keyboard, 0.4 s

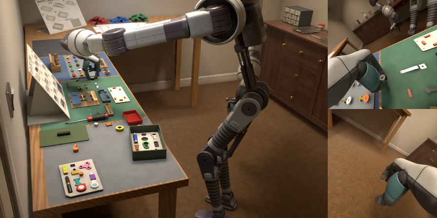R 501 1161 2207, 0 100 1, -8 -1 100, 60, tips 21 18 153, 30 98 155, 6 98 154. L -412 805 1999, -1 100 -1, -82 -1 -57, 10, tips 21 -37 153, 23 -80 155, 9 -54 86. Base. Camera 1676, 1 45 89, 100 -2 0

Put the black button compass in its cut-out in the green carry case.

L> r6 x10 middle 0 -1 -1
